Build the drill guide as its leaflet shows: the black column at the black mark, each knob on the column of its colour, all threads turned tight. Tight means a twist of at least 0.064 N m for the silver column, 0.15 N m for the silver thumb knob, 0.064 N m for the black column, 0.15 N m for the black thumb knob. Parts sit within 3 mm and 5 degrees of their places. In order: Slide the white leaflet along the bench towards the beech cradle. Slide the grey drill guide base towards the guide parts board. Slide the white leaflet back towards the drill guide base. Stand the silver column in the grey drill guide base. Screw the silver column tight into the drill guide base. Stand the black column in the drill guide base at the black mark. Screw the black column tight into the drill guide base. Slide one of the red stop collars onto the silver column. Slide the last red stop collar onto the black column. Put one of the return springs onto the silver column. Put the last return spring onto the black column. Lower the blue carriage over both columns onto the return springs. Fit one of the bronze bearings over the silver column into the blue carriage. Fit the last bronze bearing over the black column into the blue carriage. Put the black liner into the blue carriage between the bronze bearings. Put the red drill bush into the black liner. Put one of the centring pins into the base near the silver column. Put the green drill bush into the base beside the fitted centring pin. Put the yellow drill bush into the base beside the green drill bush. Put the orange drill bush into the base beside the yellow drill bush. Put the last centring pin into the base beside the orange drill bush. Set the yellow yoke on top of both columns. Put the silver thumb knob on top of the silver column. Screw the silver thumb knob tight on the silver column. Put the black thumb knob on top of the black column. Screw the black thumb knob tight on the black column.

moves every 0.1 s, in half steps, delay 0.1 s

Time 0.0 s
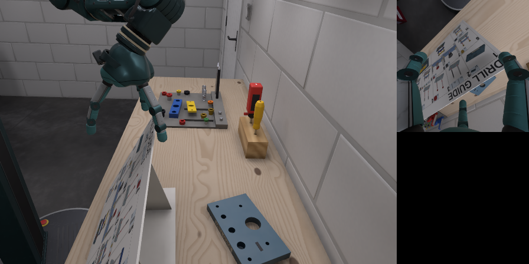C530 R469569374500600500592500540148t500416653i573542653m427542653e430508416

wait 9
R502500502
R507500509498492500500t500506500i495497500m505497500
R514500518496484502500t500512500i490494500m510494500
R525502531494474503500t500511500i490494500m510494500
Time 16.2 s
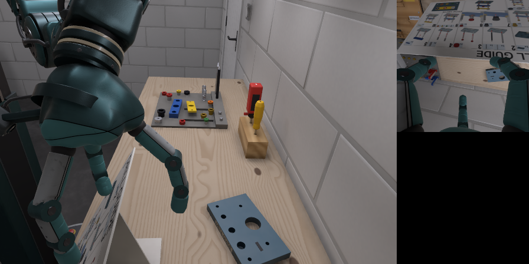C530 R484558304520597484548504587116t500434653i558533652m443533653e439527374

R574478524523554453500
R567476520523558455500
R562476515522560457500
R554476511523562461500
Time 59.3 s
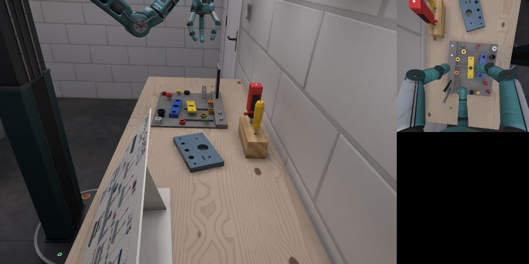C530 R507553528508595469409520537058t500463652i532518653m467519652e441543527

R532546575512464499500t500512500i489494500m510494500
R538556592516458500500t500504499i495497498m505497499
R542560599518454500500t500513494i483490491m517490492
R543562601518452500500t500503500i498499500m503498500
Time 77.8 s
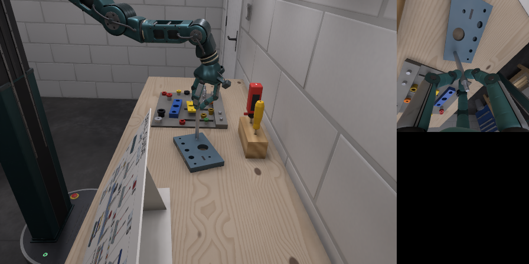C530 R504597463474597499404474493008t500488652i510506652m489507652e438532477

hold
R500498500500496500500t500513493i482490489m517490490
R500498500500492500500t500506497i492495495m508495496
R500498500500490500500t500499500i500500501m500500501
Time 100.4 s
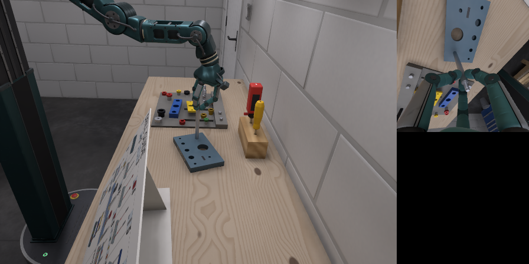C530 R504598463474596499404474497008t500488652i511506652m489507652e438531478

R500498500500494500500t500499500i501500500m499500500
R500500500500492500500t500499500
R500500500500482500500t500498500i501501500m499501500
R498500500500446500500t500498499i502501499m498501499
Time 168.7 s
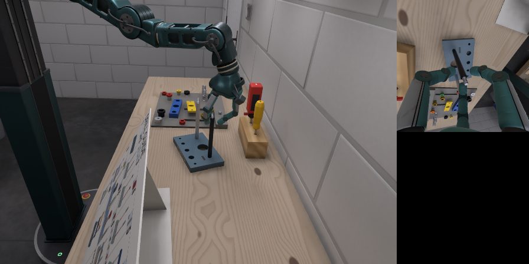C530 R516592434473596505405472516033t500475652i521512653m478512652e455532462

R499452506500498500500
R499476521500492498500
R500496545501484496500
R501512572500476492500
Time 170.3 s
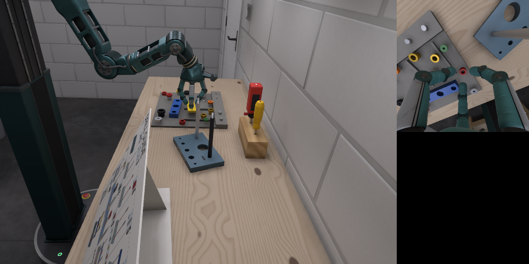C530 R493612494500600499415499447033t500475652i521512653m478512652e415576492

R473548515
R491532506
R499516502
hold
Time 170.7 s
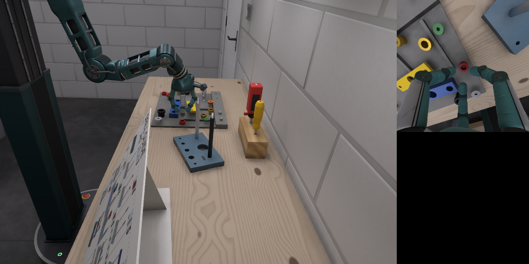C530 R488621497500600500417500444033t500475652i521512653m478512652e409578493

R500500498
hold
hold
hold
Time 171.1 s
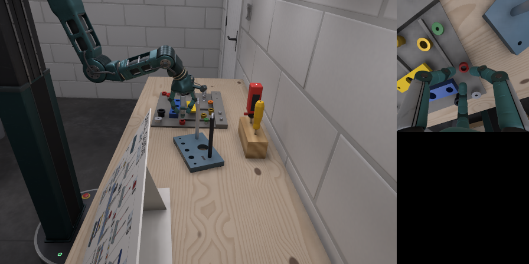C530 R488622497500600500417500445033t500475652i521512653m478512652e409578493

hold
R500512500
R500526498
R498536499
R498540499
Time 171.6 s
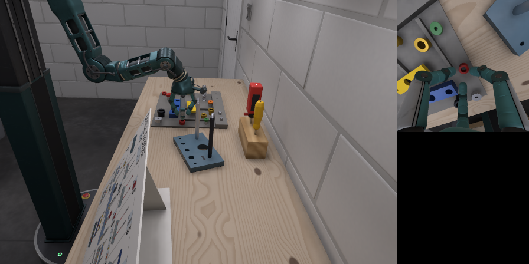C530 R488625496500600500417500445033t500475652i521512653m478512652e408579493

R498534499
R500522500
R500510500
hold
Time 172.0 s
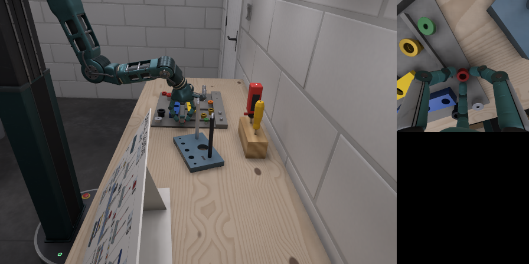C530 R488631496500600500417500445033t500475652i521512653m478512652e408579493

R500500500
hold
Rt500502500i497498500m502499500
Rt500504500i495497500m504498500
Ri498499500
Rt500504500i500500499m504498500
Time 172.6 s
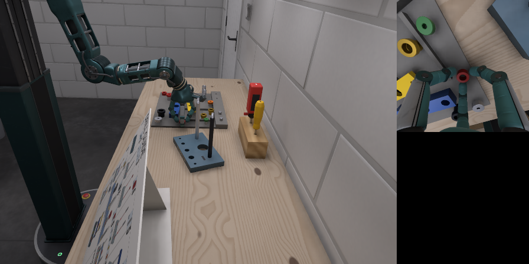C530 R488632496500600500417500445030t500477652i520512653m480512652e407579493

Rt500504500m504498500
Rt500504500m504498500
Rt500504500m504497500
Rt500504500m504497500
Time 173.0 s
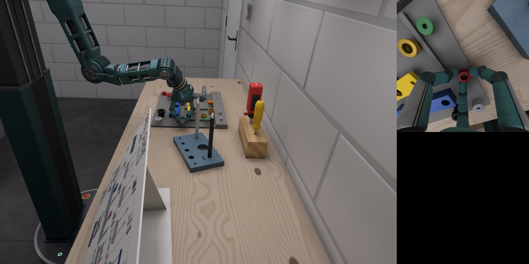C530 R488632496500600500417500445023t500482652i520512652m484509653e407579493

Rt500499500m505497500
Rt500501499i497498499m503498498
Rt500505498i492495497m506496496
Rt500509496i488493495m510494493
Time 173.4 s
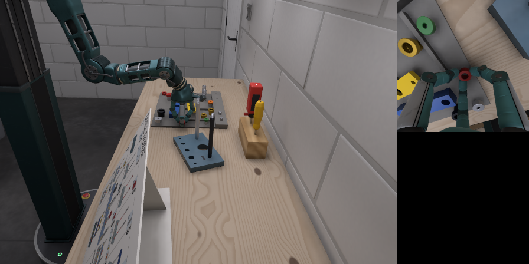C530 R488632496500600500417500445021t500483652i521512652m487507653e407579493

R500498500
R500484500
R503468495502502500500m509495495
R509450479501508498500
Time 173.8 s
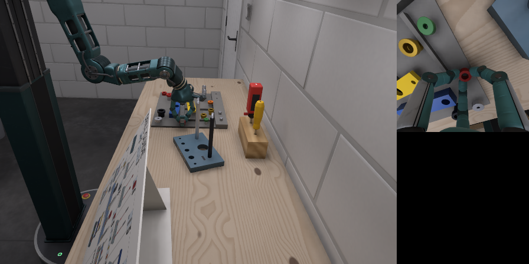C530 R488629496500600500417500445019t500485651i520512652m488507651e408579493

R514432466500516498500
R519416452500520498500
R524406445500522498500
R525404441500524498500
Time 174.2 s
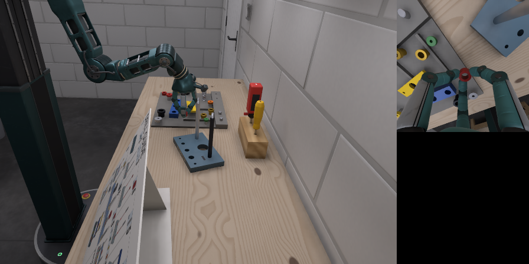C530 R491616489502600500412502453019t500485651i520512652m488507651e411577491

R525404441500526498500
R525404443500524498500
R527406442500524500500
R531422439500522502500
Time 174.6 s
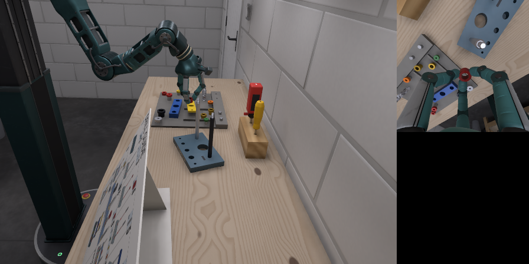C530 R497593475504600500404504472018t500485651i520512652m488507651e426570484

R532442443501518504500
R528464454499512506500
R521480468499508506500i488494495m509496496
R511492485
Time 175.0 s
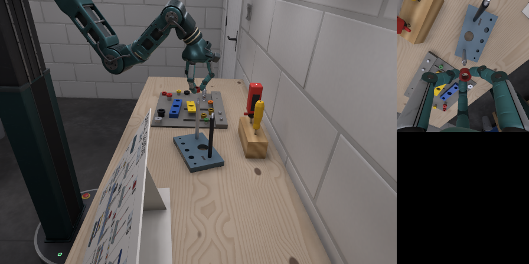C530 R503582465501600500401501483018t500485651i520512652m488507651e434564479

hold
hold
hold
R500500500i488494494m509496495
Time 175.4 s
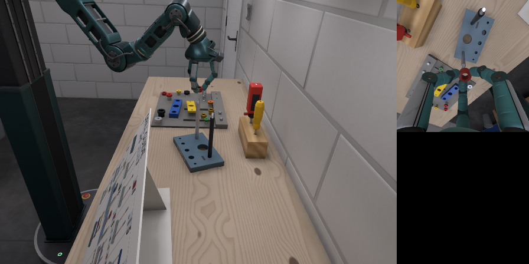C530 R504581463500600500401500485019t500485651i520512652m488507652e436562478

Ri488494494m509496495
Ri488494494m509496495
Ri488495495m509496496
Ri488495495m509496496
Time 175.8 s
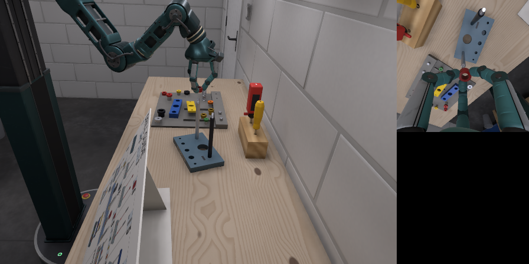C530 R504581463500600500401500485018t500485651i520512652m488507652e436562478

Ri488495495m509496496
R500502500i488495495m509496496
R499510504i488495495m509496496
R497522507i488495495m509496496
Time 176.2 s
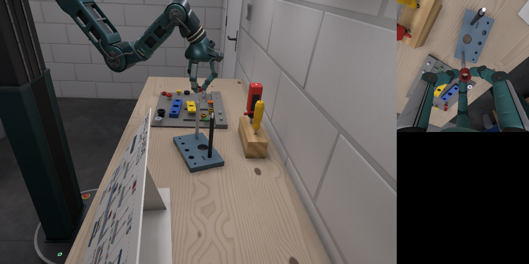C530 R504581463500600500401500485019t500485651i520512652m488507652e436563478

R499530506i488495495m509496496
R501532506i488495495m509496496
R499534504i487495495m509496495
R500534500i487495495m509497495
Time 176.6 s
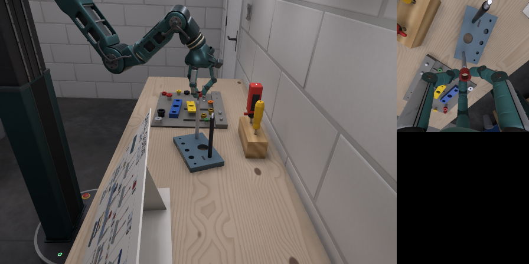C530 R504588464500600500401500485019t500485651i520512652m488507652e433565479

R500538500i487495495m509497495
R500544500i487495495m509497496
R498552500i487495495m509497496
R498558500i487495494m509497496
